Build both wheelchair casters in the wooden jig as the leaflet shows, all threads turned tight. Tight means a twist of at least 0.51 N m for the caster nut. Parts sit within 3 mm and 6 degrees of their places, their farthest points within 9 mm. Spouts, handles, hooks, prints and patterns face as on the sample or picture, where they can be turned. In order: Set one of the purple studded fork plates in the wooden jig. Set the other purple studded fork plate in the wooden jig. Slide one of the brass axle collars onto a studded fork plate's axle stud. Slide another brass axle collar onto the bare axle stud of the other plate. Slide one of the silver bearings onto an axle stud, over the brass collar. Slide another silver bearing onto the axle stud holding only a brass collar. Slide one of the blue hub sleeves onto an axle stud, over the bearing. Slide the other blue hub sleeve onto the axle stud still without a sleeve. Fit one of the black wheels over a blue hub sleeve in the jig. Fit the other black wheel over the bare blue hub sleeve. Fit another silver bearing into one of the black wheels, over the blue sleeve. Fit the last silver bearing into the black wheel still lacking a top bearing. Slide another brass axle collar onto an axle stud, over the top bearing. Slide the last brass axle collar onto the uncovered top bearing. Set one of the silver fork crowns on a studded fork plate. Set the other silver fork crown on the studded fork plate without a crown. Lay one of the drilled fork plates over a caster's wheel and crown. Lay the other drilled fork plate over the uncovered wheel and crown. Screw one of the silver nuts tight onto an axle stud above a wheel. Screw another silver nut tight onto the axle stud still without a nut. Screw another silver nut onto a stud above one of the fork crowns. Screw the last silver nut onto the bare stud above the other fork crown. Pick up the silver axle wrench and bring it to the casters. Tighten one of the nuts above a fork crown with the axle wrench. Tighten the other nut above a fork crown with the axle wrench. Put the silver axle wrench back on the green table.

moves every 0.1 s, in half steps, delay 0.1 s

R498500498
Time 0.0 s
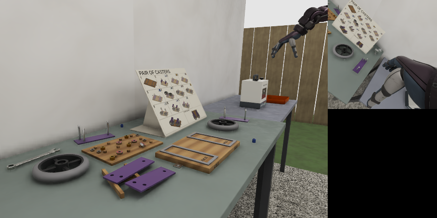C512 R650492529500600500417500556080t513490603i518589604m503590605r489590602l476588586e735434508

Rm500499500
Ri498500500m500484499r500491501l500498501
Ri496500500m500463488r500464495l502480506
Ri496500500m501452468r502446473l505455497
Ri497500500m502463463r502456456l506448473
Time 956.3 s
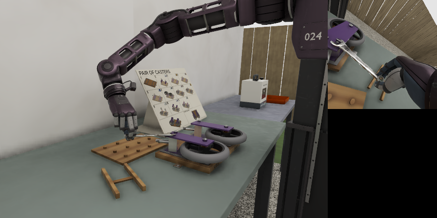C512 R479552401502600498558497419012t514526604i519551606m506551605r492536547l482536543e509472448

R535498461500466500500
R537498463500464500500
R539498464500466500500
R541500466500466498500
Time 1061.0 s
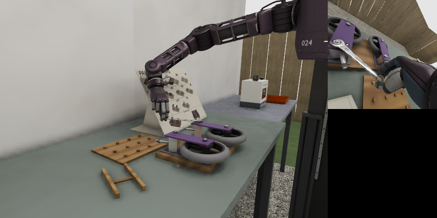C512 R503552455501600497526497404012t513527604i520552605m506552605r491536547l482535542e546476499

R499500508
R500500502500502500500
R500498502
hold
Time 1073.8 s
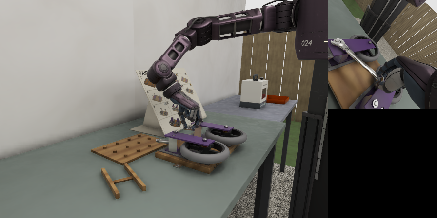C512 R525552426503600499596497471012t513528604i521553605m506553605r491536547l482535542e537472470

hold
R492500505500506500500
R485500507500512500500
R479500510502518500500
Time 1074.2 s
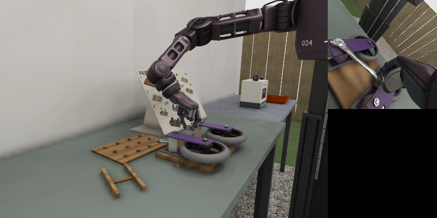C512 R524552427503600499595496468012t513527604i520552606m505552605r491536547l482535542e537472471

R477500512500520502500
R477498514500520502500
R477498514500518502500
R485500509500512500500
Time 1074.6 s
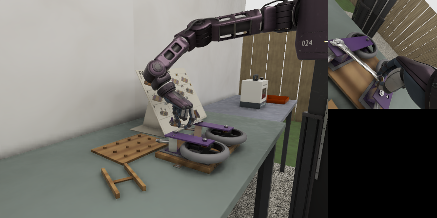C512 R520552429503600499590497456012t513527604i520552606m505552605r491536547l482535542e538473473

hold
hold
hold
R496498504502506502500
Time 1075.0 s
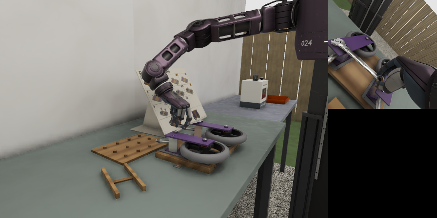C512 R518552430503600498588496452012t513527604i520552606m505552605r491536547l482535542e538474474

R489498511500514502500
R481500516500520502500
R478500520500522500500
R476500522500524500500
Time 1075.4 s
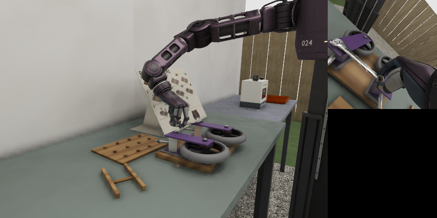C512 R516552432503600498582497443012t513527604i520552606m505552605r491536547l482535542e538474476

R480500520500520502500
R487500515502512502500
R493500509i498490496
hold
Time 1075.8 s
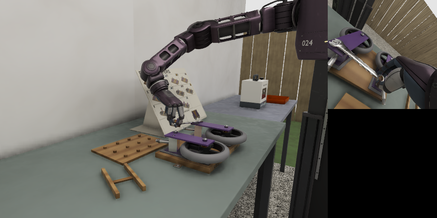C512 R513552435503600498575496434012t513529603i521553606m505554605r491536547l482535542e539475479

Rt502512496i498488496
hold
R495500509500504502500
R491500513500508502500
R489500515500508502500
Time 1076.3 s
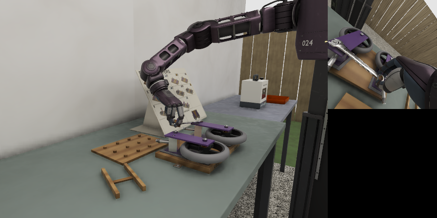C512 R513552435503600498574496433012t513529603i521554606m505554605r491536547l482535542e539475480

hold
Rt501509497m500486494
R495502510
Rt501508497
R497502508502498502500m500487494
R508502499502488502500
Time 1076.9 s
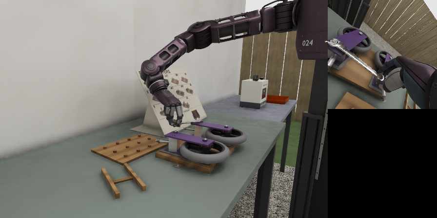C512 R512552435503600497572496431011t514531603i522555606m505554605r491536547l482535542e539475481

R517502488502476500500
R523502484502472500500i496485495m499488495
R523502484502476502500t500512496m499488495
R517498488502484504500t500515495i497489496m500490496
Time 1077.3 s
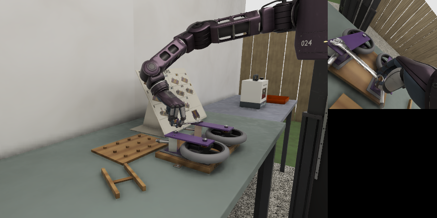C512 R515552433503600498581497442012t514526604i521551605m504550604r491536547l482535542e538475478

R511498489502492504500t499511497i499493497m501495498
R505498491500496498500
R501498492495498492500i499493498
R499498492496498496500
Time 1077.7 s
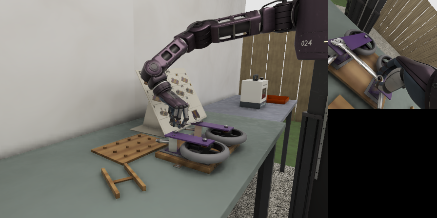C512 R516552431504600498585496447012t514526604i521551605m505550604r491536547l482535542e538475475

R499498490500498502500
hold
hold
hold
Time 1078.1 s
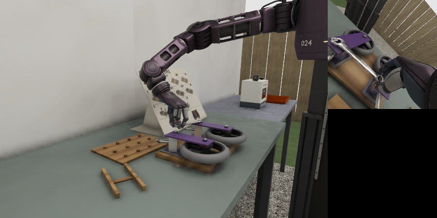C512 R516552430503600498585497448012t514526604i521552605m505550604r491536547l482535542e538475474

R502500498
R500500496
R499498494
R499498492500502502500
R501498490
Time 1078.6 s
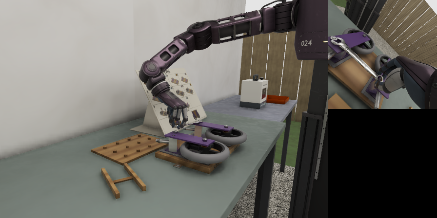C512 R515552429503600498585497448012t514526604i521551605m505550604r491536547l482535542e538476473

R501498490500498500500
R501498490
R499500488t498511496i498492497m500495498
R499500490
